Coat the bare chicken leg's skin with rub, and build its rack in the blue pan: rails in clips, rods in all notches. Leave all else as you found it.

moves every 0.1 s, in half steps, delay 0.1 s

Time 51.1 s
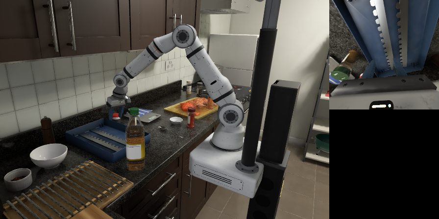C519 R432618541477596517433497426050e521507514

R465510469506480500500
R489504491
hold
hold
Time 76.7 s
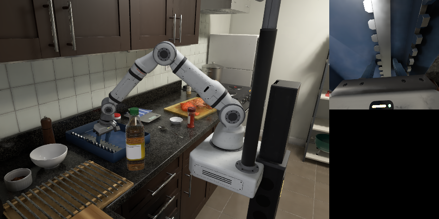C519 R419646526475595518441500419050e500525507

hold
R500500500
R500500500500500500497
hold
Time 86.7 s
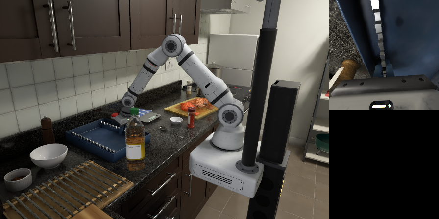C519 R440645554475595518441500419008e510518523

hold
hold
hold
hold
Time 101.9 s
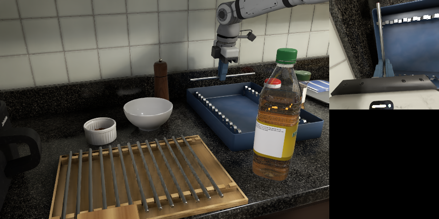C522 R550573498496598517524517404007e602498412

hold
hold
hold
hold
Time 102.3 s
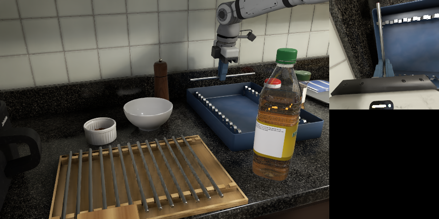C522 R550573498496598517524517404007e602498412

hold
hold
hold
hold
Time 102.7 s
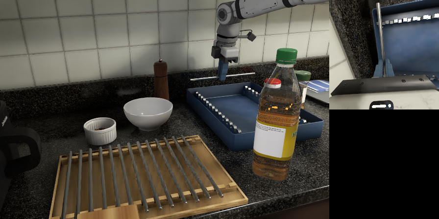C522 R550573498496598517524517404007e602498412

hold
hold
hold
hold
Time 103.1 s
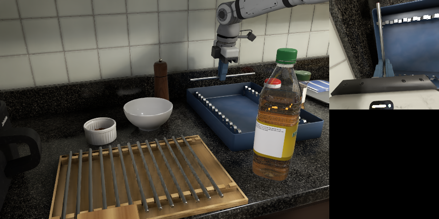C522 R550573498496598517524517404007e602498412

hold
hold
hold
hold
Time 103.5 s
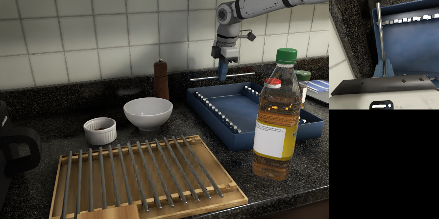C522 R550573498496598517524517404007e602498412

hold
hold
hold
hold
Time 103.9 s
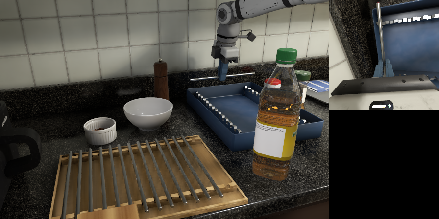C522 R550573498496598517524517404007e602498412

hold
R505518503
R508536505
R507544504
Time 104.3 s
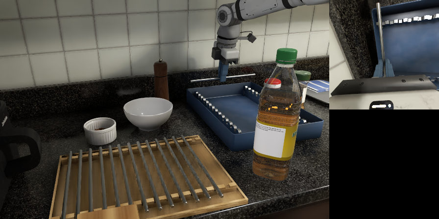C522 R550576498496598517524517404007e603498412

R502540501
R501536498
R501532498
R500524500
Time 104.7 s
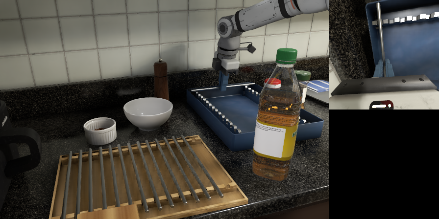C522 R551585499496598517524517404007e602502413

R498518499
R498510499
hold
hold
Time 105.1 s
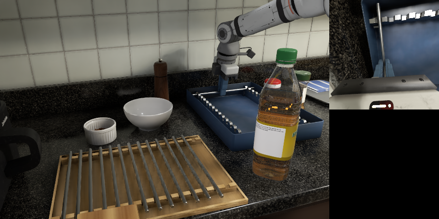C522 R551588499496598517524518404007e602503414

hold
hold
hold
hold
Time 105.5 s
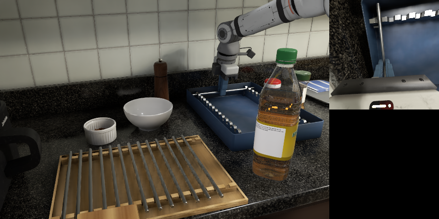C522 R551588499496598517524518404007e602503414

hold
hold
hold
hold
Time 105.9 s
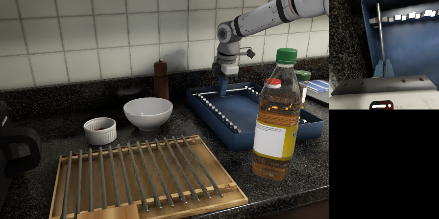C522 R551588499496598517524518404007e602503414

hold
hold
hold
hold
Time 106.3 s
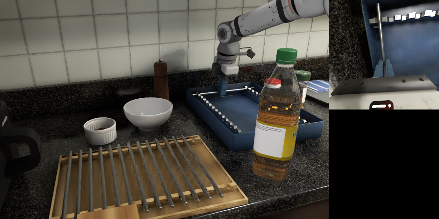C522 R551588499496598517524518404007e602503414

hold
hold
hold
hold
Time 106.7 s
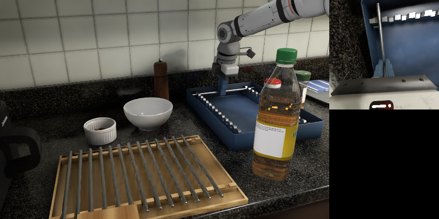C522 R551588499496598517524518404007e602503414

hold
hold
hold
hold
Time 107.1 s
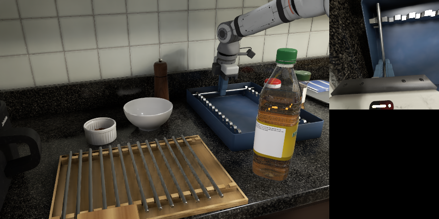C522 R551588499496598517524518404007e602503414

hold
hold
hold
hold
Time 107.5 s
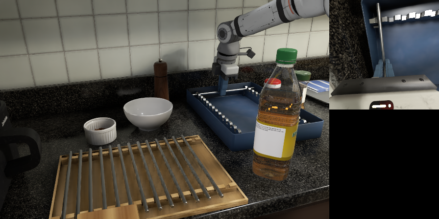C522 R551588499496598517524518404007e602503414

hold
hold
hold
hold
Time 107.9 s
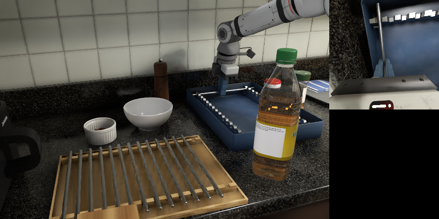C522 R551588499496598517524518404007e602503414

hold
R500500500500502500510
R500500500500502500507
hold
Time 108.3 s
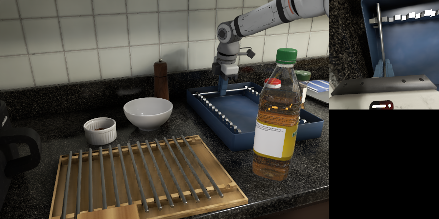C522 R551588499496598517523518404007e602503414

hold
hold
hold
R502484497
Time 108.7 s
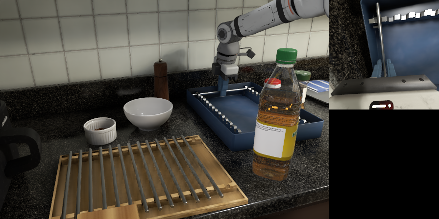C522 R551588499496598517523518404014e602504414

R501450487500498500500
R493428462497488498500
R474440418494470491500
R454466384491454488500
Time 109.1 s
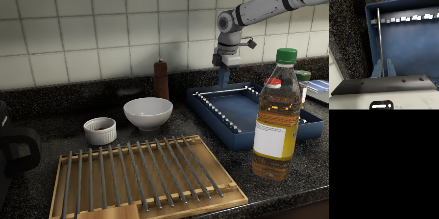C522 R550578493496599515529516406014e602496411

R445484369490446486500
R448492368489444488500
R449496367489444491500
R450498365491444492500
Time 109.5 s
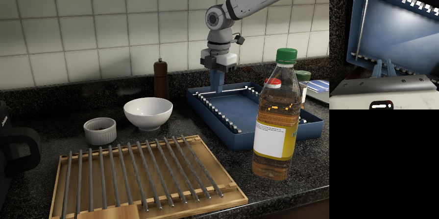C522 R539574466501600508565506424014e597483398

R454502365493444493500
R459504366493444496500
R461506365494446499500
R462504364494446499500
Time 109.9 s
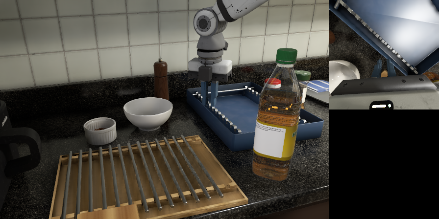C522 R529575437503600504590499457014e593475385

R464504362494446499500
R465504363496444500500
R467504364496444502500
R469502372496450502500
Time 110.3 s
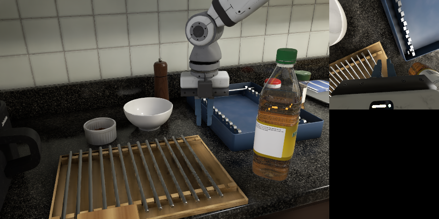C522 R521576407502600502600498497014e590468371

R474502394496458502500
R482502427496470502500
R493500465497486501500
hold
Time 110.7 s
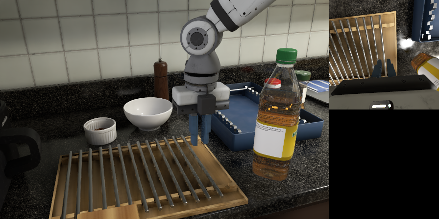C522 R516577388500600500597500524014e588465360

hold
hold
hold
R500500500
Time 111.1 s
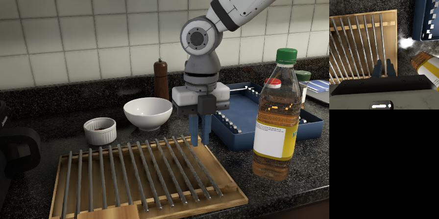C522 R517576387500600500597500524014e588465360

hold
hold
hold
hold
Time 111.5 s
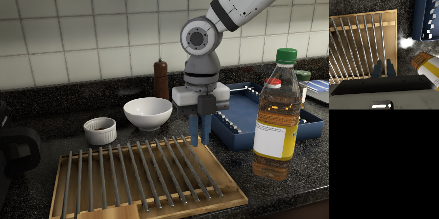C522 R516576387500600500597500524014e588465360

hold
hold
hold
hold
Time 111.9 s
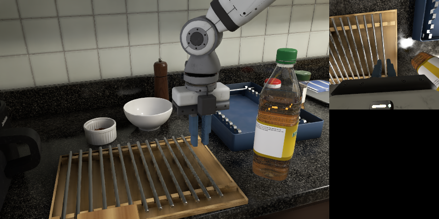C522 R516576387500600500597500524014e588465360

hold
hold
hold
hold
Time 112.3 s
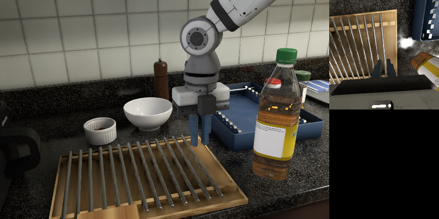C522 R516576387500600500597500524014e588465360

hold
hold
hold
hold
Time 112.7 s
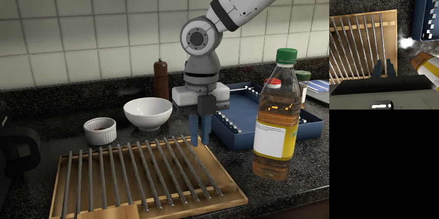C522 R516576387500600500597500524014e588465360

hold
hold
hold
R499526502
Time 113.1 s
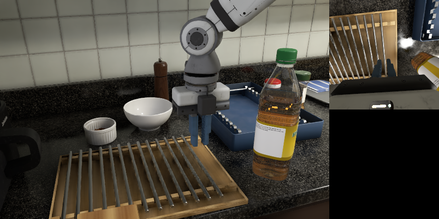C522 R516576387500600500597500524014e588465360

R499552502
R499558502
R500548500
R503536499
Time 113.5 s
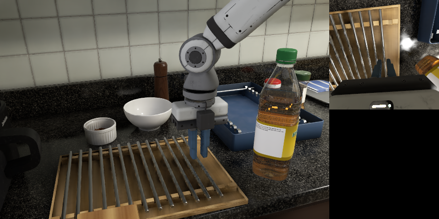C522 R516586388500600500597500524014e585469361

R500526500
R500514500
hold
hold
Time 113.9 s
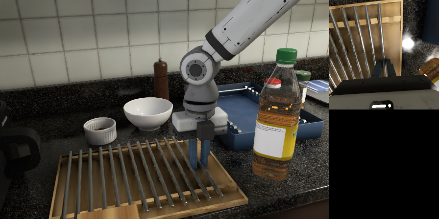C522 R517591388500600500597500524014e582472362

R500500500500500500486
hold
hold
R500498500
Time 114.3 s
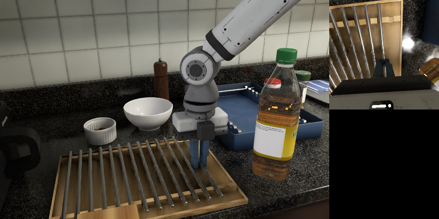C522 R516591388500600500597500524007e582472362

hold
hold
hold
hold
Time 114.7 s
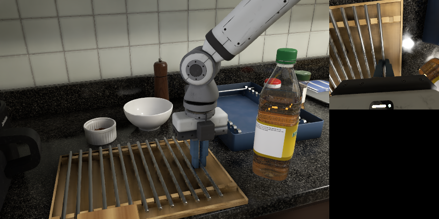C522 R516591388500600500597500524007e582472362

hold
hold
hold
hold
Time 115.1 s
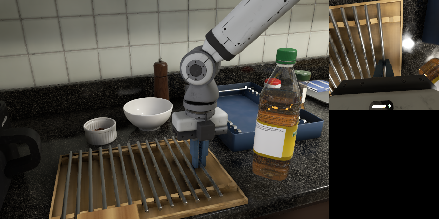C522 R516591388500600500597500524007e582472362

hold
hold
hold
hold
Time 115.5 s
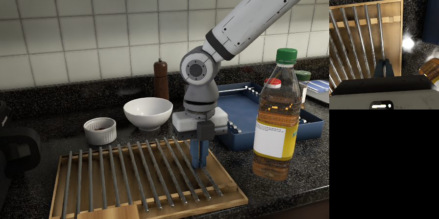C522 R516591388500600500597500524007e582472362

hold
R502458504
R508424517500498500500
R530432558497492498500
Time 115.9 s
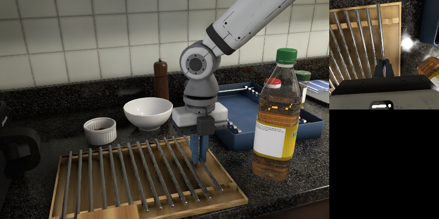C522 R516585388500600500597500524007e584470362

R549466603493484493500
R555488631491478492500
R556494634494472494500
R551494633496462495500
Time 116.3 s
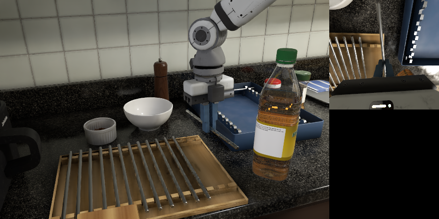C522 R526578410505600495593498537007e590468371

R542492637497452498500
R533492636497440501500
R529490631500434504500
R530488629499430506500
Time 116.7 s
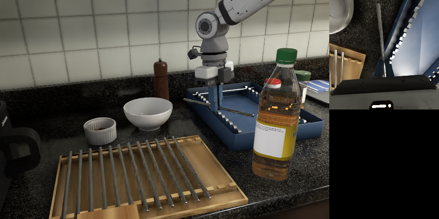C522 R536577442507600494568499573007e594478389

R536490631499430506500
R543492631499430506500
R551492626500430507500
R554492621502430508500
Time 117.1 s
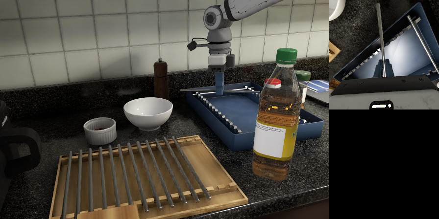C522 R543575467505600495529503596007e597486400

R555494617505432508500
R546494597505442508500
R536496572506456506500
R519496538505476503500
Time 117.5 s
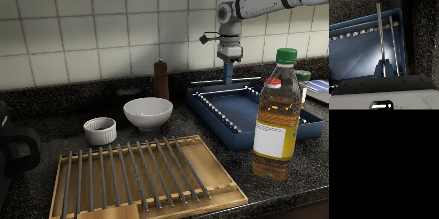C522 R554574490501600498484502599007e603499412

R506498513
hold
R498498499500500500500
hold
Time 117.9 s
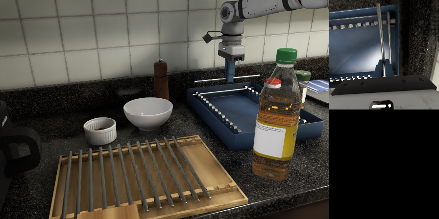C522 R556574493500600500477500597007e604502415

hold
R501500498
hold
hold
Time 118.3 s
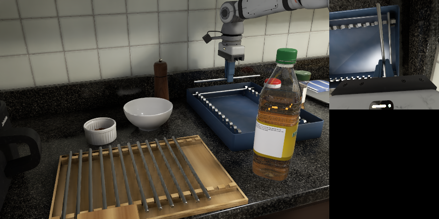C522 R555574493500600500477500597007e604502415

hold
hold
hold
hold
